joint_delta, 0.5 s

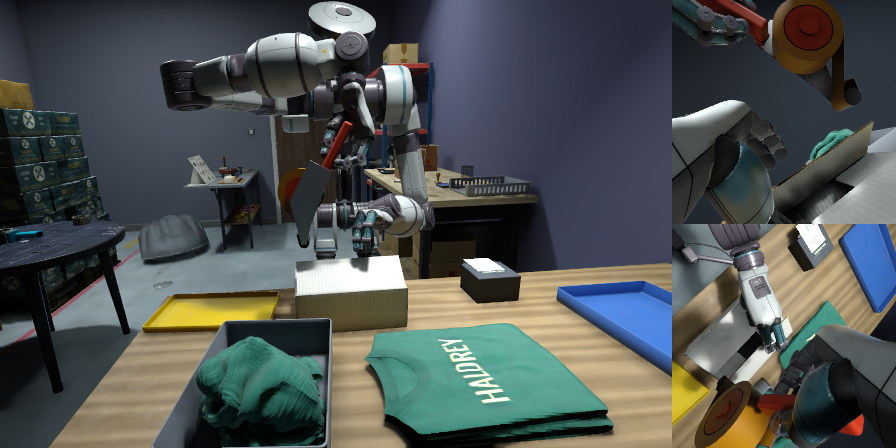R joints 100 36 -84 115 72 -96 -22, 608 -102 406, 38 -65 -66, 11 74 -67, 17, tips 22 41 153, 31 79 154, 7 78 154. L joints 7 13 -28 118 -16 -28 27, 612 -31 162, 70 -27 -66, -62 23 -75, 76, tips 25 -4 151, 30 -101 154, 6 -101 155. Torso joints 562. Base. Camera 1473 -172 473, -96 8 -26, 9 100 -3

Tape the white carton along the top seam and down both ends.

R488530485517484510489485t502528489i499483495m500490496 L591552455507631313476462t497480503i500520500m500521500 T499 B500500500
